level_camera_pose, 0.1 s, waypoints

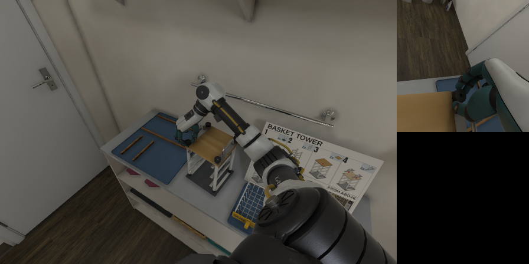R -43 534 516, -1 100 1, -95 0 -31, 20, tips 16 28 125, 24 64 125, 7 64 125, -10 40 66, -21 39 59. Base. Head -43 43. Camera 786, 0 68 73, 100 0 0
R489633379499600501405500469020t500500500i500500500m500500500r500500500l500500500 B500500500 E500500

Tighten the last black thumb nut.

R489634379500600500406500465005t499506499i500499500m500499500r500500499 E501499
